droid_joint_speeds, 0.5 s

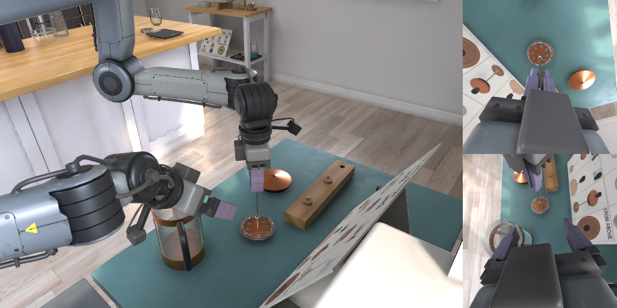R joints 0 29 -51 113 -34 -36 21, 276 55 214, 19 68 -71, 97 -26 0, 94. L joints -14 -5 10 106 -61 -93 -104, 319 216 149, 0 0 -100, -44 90 0, 13. Torso joints 671. Base. Camera 528 -390 636, -34 77 -53, 93 37 -6

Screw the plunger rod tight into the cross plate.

[0.00, 0.00, 0.00, 0.00, 0.00, 0.00, 0.00, 0.00, -0.13, 0.11, -0.24, 0.12, 0.97, 0.04, 1.52, 0.86, 0.000, 0.000, 0.000, 0.000]
